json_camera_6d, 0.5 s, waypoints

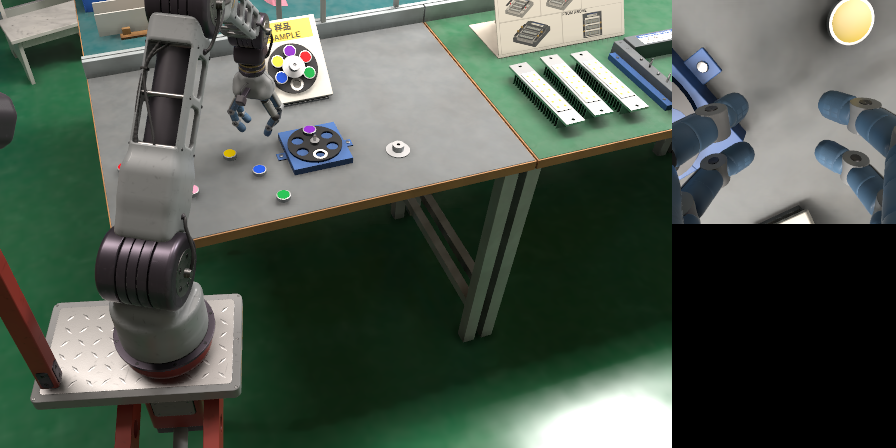R -188 -238 1648, -1 69 72, -97 -18 16, 44, tips 18 -30 147, 18 30 146, -18 29 146, -18 -29 146. Base. Camera 1084, 1 -70 -72
{"arm": {"position": [-0.188, -0.238, 1.648], "rotation": [-0.240, 0.696, -0.676, -0.971, -0.180, 0.160], "gripper": 0.044, "thumb": [0.018, -0.030, 0.147], "index": [0.018, 0.030, 0.146], "middle": [-0.018, 0.029, 0.146], "ring": [-0.018, -0.029, 0.146]}, "base": [0.000, 0.000, 0.000]}

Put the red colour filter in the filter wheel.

{"arm": {"position": [-0.378, -0.197, 1.609], "rotation": [-0.485, 0.624, -0.613, -0.875, -0.355, 0.331], "gripper": 0.044, "thumb": [0.018, -0.030, 0.147], "index": [0.018, 0.030, 0.146], "middle": [-0.018, 0.029, 0.146], "ring": [-0.018, -0.029, 0.146]}, "base": [0.000, 0.000, 0.000]}
